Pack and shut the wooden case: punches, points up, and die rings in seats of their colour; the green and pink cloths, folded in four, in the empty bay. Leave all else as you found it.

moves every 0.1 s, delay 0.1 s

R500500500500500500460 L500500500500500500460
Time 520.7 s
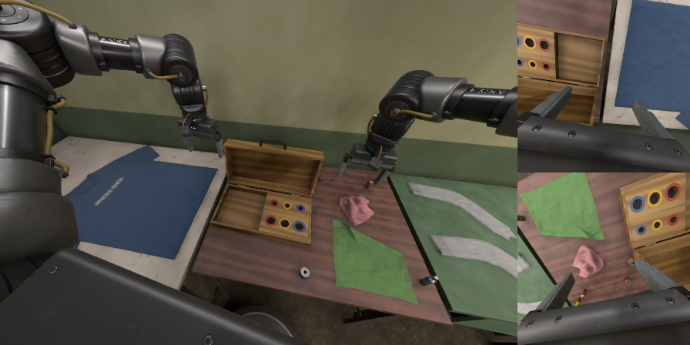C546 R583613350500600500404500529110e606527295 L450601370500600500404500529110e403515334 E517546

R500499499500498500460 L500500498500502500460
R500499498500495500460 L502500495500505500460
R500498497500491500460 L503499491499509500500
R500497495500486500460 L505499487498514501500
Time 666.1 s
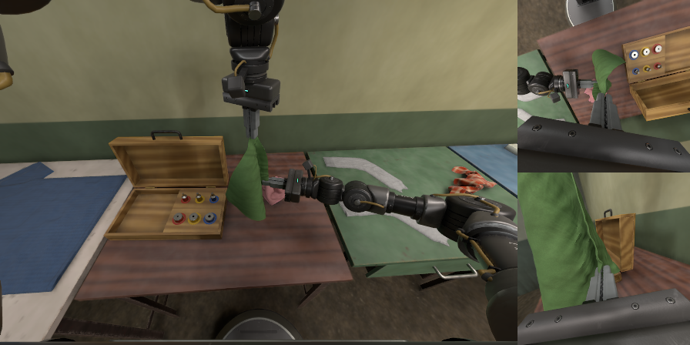C545 R501613353404508526526500597002e620591302 L493561343500600500410500544002e444487301 E500545

R516494498498498492500 L497507501500508500500
R527489498497496487500 L495512502500513500500
R533487497496495484500 L494515503500516500500
R536485497496494482500 L494517504500518500500
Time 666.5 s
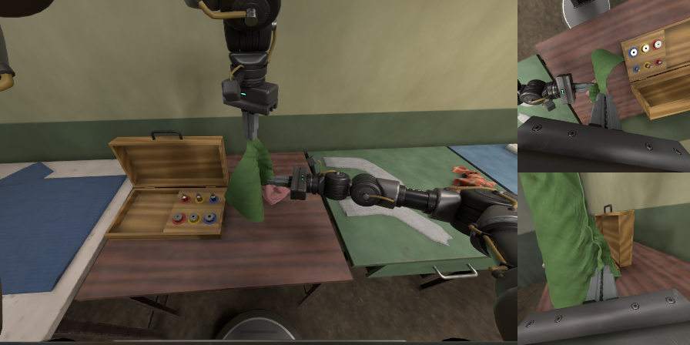C545 R510610352405524521522500598002e627578301 L492566344500600500419500558002e442489302 E500545

R535486497496494481500 L494518504500519500500e495503503
R532485497497494481500 L494518504501520500500
R528485497497494481500 L494517504501520500500
R525485498497494480500 L493518503500520500500
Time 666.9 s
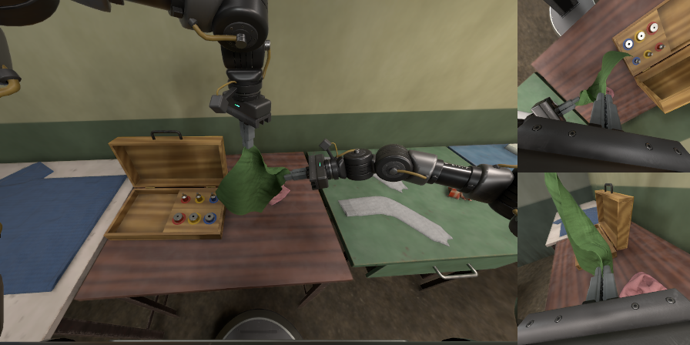C545 R522605351412545514515499599002e632561300 L490572345500600500434499575002e440490304 E500545

R524485499497494480500 L493518504500520500500
R521485500498494480500 L493518504500519500500
R519485500498494480500 L494518504500519500500
R516485500499494480500 L494518503500520500500
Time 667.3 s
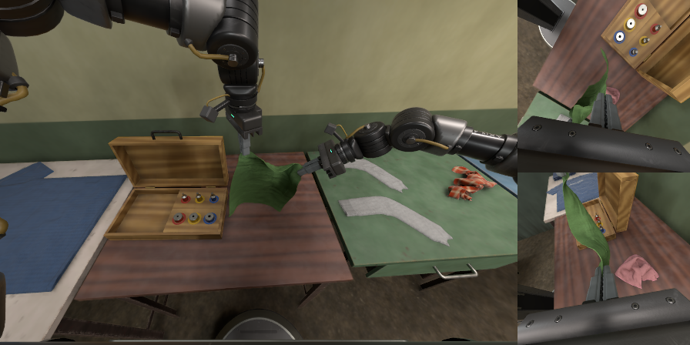C545 R532599351426567506507500600002e629545303 L487579347500600500457499590002e438493306 E500545

R514485500499494480500 L494518504500520500500
R511485501500494480500e474458512 L494517504500519500500
R509486501500494481500 L493517504500518500500
R508488501500495484500 L495514503500515500500e499503502
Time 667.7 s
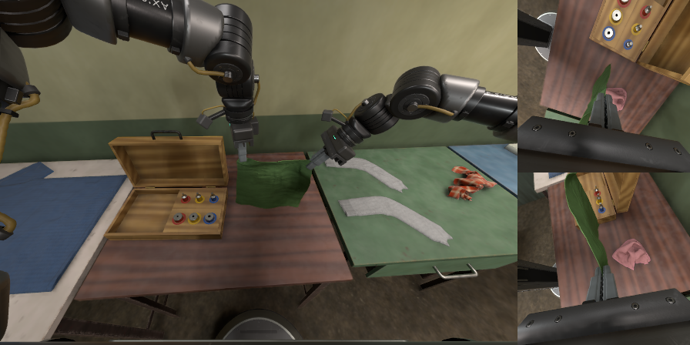C545 R537593351446584500500499600002e619530307 L485586348499600500483500598002e438495309 E500545

R506492500500497489500 L496510502500511500500e500501501
R504496500500498494500
R503498500 L499501500
hold
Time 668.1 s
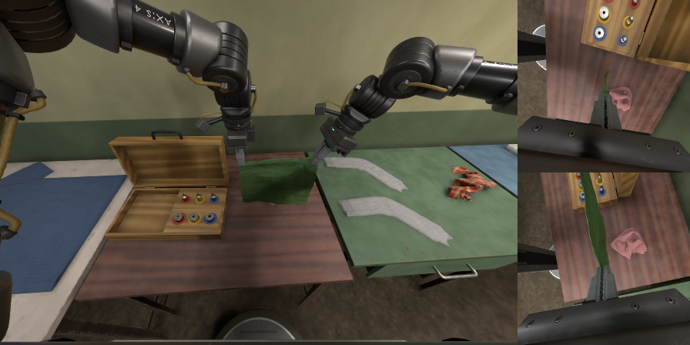C545 R539590351458591498495500600002e615524309 L484590349500600500496500600002e438496309 E500545

hold
hold
hold
hold
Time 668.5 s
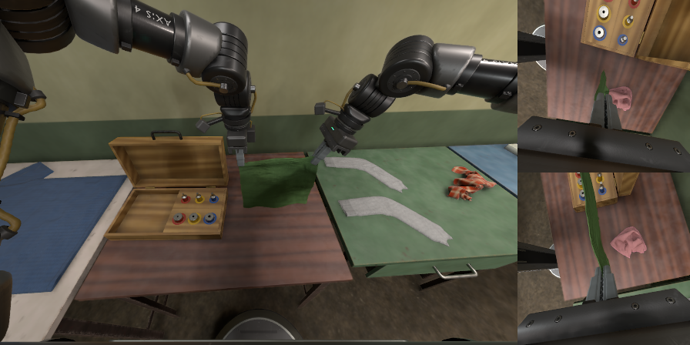C545 R539590351458591498495500600002e615524309 L484590349500600500496500600002e438496309 E500545

hold
hold
hold
hold
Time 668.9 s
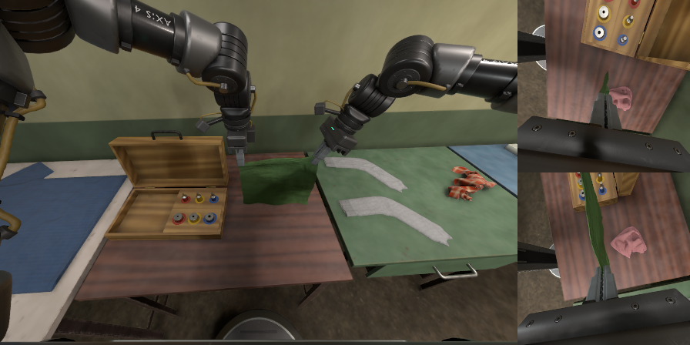C545 R539590351458591498495500600002e614524309 L484590349500600500496500600002e437496309 E500545

hold
hold
hold
hold
